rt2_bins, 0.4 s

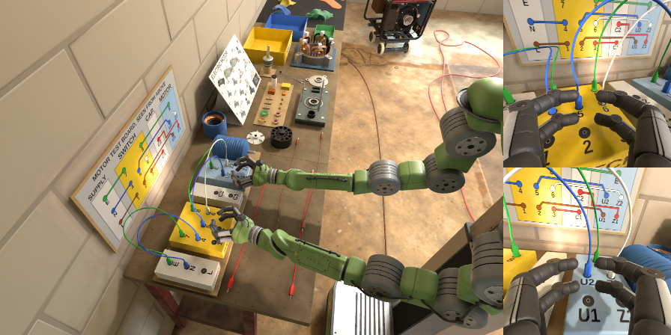R 768 -202 110, 99 -5 -11, -3 -99 13, 21, tips 18 -19 131, 18 18 130, -18 18 130, -18 -19 130. L 767 29 109, 96 -23 -14, -24 -97 -4, 21, tips 18 19 131, 18 -19 130, -18 -19 130, -18 18 131. Base. Camera 497 532 1042, 16 -63 -76, -97 -24 -1

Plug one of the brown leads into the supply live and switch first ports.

0 111 126 133 111 148 161 212 128 128 128 128 128 128 128 128 128 128 128 128 109 123 131 139 149 92 212 128 128 128 128 128 128 128 128 128 128 128 128 128 128 128
